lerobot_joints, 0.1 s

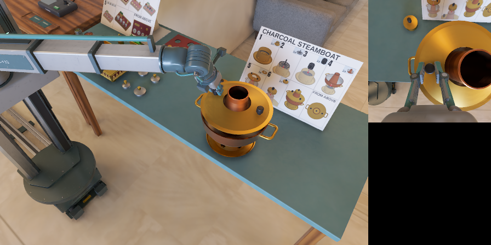R joints -25 96 192 188 26 -84 110, 804 467 239, -1 48 -88, 100 8 4, 23. Torso joints 660. Base. Camera 1180 -148 936, -41 48 -78, 78 63 -3
{"j1.pos": -25.3, "j2.pos": 96.1, "j3.pos": 192.1, "j4.pos": 188.2, "j5.pos": 26.3, "j6.pos": -83.8, "j7.pos": 110.3, "grip.pos": 24, "t1.pos": 659.8, "forward.pos": 0.0, "left.pos": 0.0, "turn_left.pos": 0.0}

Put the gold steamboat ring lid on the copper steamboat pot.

{"j1.pos": -25.4, "j2.pos": 95.1, "j3.pos": 190.3, "j4.pos": 186.5, "j5.pos": 26.1, "j6.pos": -82.4, "j7.pos": 109.6, "grip.pos": 0, "t1.pos": 660.0, "forward.pos": -0.1, "left.pos": 0.0, "turn_left.pos": 0.0}
